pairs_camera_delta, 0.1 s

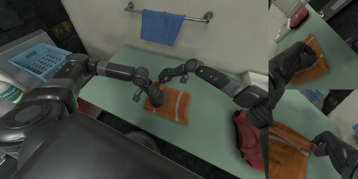R 207 -52 645, -3 54 84, -86 -44 25, 0, tips 17 46 121, 22 59 126, 4 55 124, -12 51 122, -28 53 109. L 119 93 548, -1 54 84, -92 -33 20, 0, tips 18 -47 121, 22 -60 126, 4 -56 124, -13 -52 122, -27 -54 109. Base. Head 26 54. Camera 577, -2 -55 -83

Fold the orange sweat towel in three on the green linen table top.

R: position x=-17 y=-17 z=-11 rotation rx=-1.2 ry=+1.9 rz=-1.4 thumb thumb_x=+2 thumb_y=+20 thumb_z=-10 index index_x=-3 index_y=-18 index_z=-7 middle middle_x=+0 middle_y=-5 middle_z=-3 ring ring_x=+0 ring_y=+0 ring_z=+0 little little_x=+0 little_y=+0 little_z=+0 | L: position x=-16 y=-15 z=-10 rotation rx=-0.6 ry=+1.3 rz=-0.8 thumb thumb_x=+1 thumb_y=-19 thumb_z=-9 index index_x=-2 index_y=+18 index_z=-7 middle middle_x=+0 middle_y=+7 middle_z=-3 ring ring_x=+0 ring_y=+0 ring_z=+0 little little_x=+0 little_y=+1 little_z=+0 | base forward=+0 left=+0 turn_left=+0.0
